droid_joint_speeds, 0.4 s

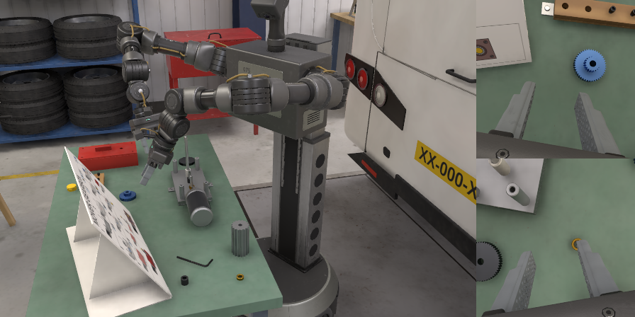R joints 115 50 -123 125 -46 10 -99, 456 -227 932, 5 41 -91, 99 -12 0, 45. L joints 103 5 -106 91 -55 -11 -42, 612 -45 945, 40 -31 -86, -61 -79 0, 43. Torso joints 689. Base. Camera 1261 1070 1633, -62 -65 -45, -72 69 -1

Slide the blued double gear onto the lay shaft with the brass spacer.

[0.01, 0.74, 0.02, 0.10, -0.30, 0.41, -1.02, 0.59, -0.18, -0.48, -0.05, -0.70, 0.15, 0.10, -0.25, 0.61, 0.003, 0.000, 0.000, 0.000]
